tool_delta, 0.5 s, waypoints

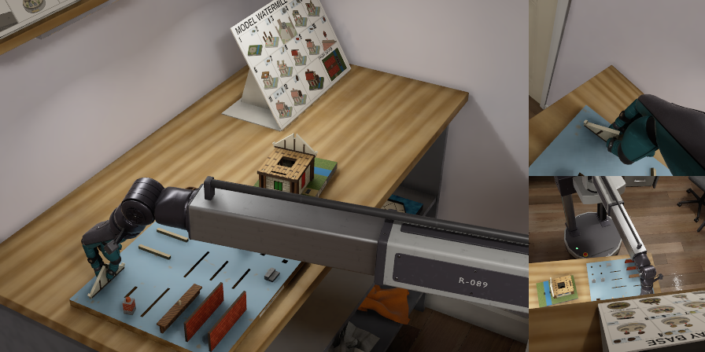R -335 1056 1233, 0 100 0, -87 0 50, 4, tips 15 37 123, 24 56 121, 6 56 124, -9 31 78, -18 32 70. Base. Camera 1954, -1 56 83, 100 2 0

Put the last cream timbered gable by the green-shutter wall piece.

R500500492500500500496t502519492i498494498m499490495r500498493l502499493 B500500500
